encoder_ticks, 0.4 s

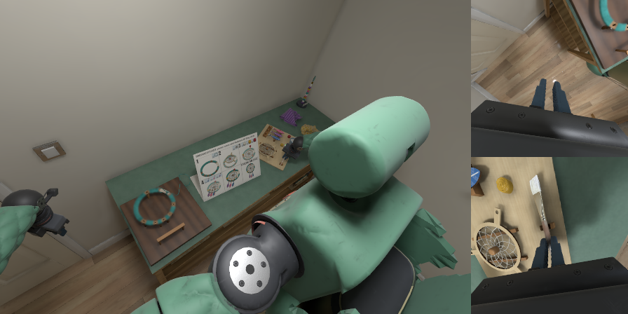R joints 55 86 -104 108 49 -36 113, 491 -640 33, 24 -6 -97, -90 -39 -20, 8. L joints 95 87 -112 113 83 -73 -22, 584 593 286, 0 0 -100, -75 -66 0, 15. Torso joints 921. Base. Camera 62 371 1130, 42 -49 -76, -61 -78 16
2671,3026,865,3277,2608,1639,3338,8,3123,3035,772,3336,2993,1214,1803,15,921,0,0,2048

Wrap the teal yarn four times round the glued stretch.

2614,3049,870,3278,2347,1816,3587,0,3123,3035,772,3335,2993,1214,1803,15,921,0,0,2048
